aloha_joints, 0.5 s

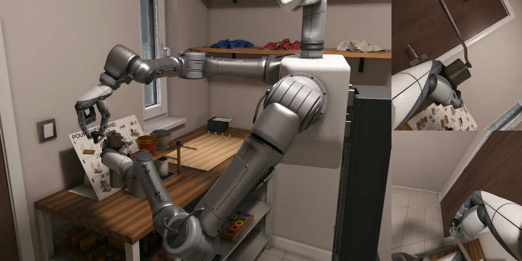R joints 91 21 -70 90 65 -69 52, 655 180 1254, -3 -2 -100, 76 64 -3, 10, tips 15 31 134, 17 65 135, 7 48 67, -11 47 60. L joints 28 27 -36 103 128 16 -3, 689 -10 1167, 33 -92 22, -92 -37 -17, 0, tips 18 -41 121, 22 -46 99, 6 -33 91, -9 -28 80. Torso joints 893. Base. Camera 35 1105 1564, 30 -91 -27, -95 -31 -1
[0.485, 0.466, -0.636, 1.801, 2.233, 0.276, -0.059, 0.00, 0.018, -0.041, 0.121, 0.022, -0.046, 0.099, 0.006, -0.033, 0.091, -0.009, -0.028, 0.080, 1.593, 0.368, -1.229, 1.579, 1.140, -1.207, 0.900, 0.09, 0.015, 0.031, 0.134, 0.017, 0.065, 0.135, 0.007, 0.048, 0.067, -0.011, 0.047, 0.060, 0.893, 0.000, 0.000, 0.000]

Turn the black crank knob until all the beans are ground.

[0.492, 0.471, -0.652, 1.807, 2.244, 0.299, -0.080, 0.00, 0.028, -0.086, 0.098, 0.022, -0.048, 0.057, 0.005, -0.044, 0.057, -0.009, -0.045, 0.052, 1.577, 0.421, -1.183, 1.165, 1.331, -1.073, 0.407, 0.00, 0.017, 0.051, 0.128, 0.020, 0.047, 0.128, 0.007, 0.048, 0.068, -0.011, 0.046, 0.060, 0.894, 0.000, 0.000, 0.000]
